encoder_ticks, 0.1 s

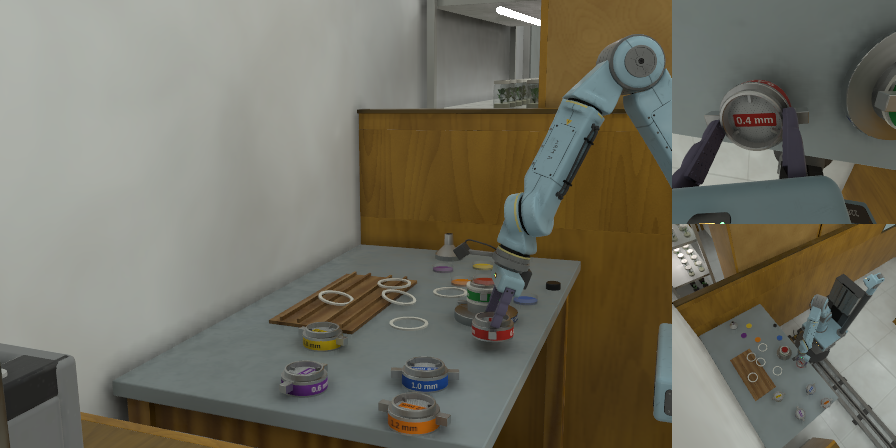R joints -8 25 18 128 135 -14 53, 476 170 64, 32 11 -94, 34 -94 1, 63. Torso joints 426. Base. Camera 182 1540 505, 40 -90 -19, -91 -40 -2
1957,2330,2255,3508,3585,1889,2650,63,426,0,0,2048

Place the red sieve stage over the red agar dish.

2095,2301,2372,3500,3670,1834,2560,49,426,0,0,2048
